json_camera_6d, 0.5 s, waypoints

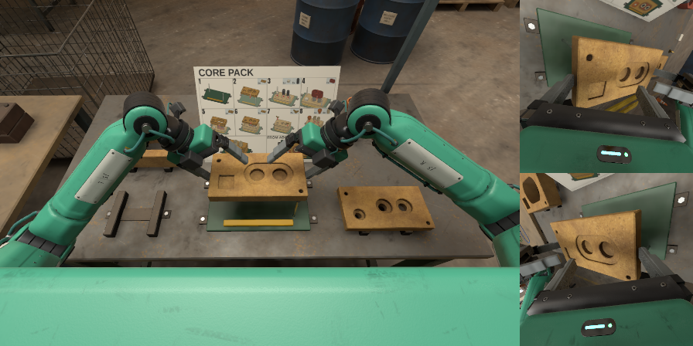R 77 -16 574, -57 44 69, 82 31 49, 110. L -87 -14 574, 58 43 69, 82 -32 -48, 110. Base. Head 0 57. Camera 669, 0 -54 -84
{"right": {"position": [0.077, -0.016, 0.574], "rotation": [-0.003, -0.844, 0.536, 0.819, 0.305, 0.486], "gripper": 0.110}, "left": {"position": [-0.087, -0.014, 0.574], "rotation": [-0.018, -0.843, 0.538, 0.816, -0.323, -0.480], "gripper": 0.110}, "base": [0.000, 0.000, 0.000], "head": [0.000, 0.995]}

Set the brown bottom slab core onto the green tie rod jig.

{"right": {"position": [0.062, -0.012, 0.575], "rotation": [-0.010, -0.845, 0.534, 0.769, 0.335, 0.544], "gripper": 0.110}, "left": {"position": [-0.072, -0.010, 0.576], "rotation": [-0.017, -0.843, 0.537, 0.766, -0.357, -0.535], "gripper": 0.110}, "base": [0.000, 0.000, 0.000], "head": [0.000, 0.993]}
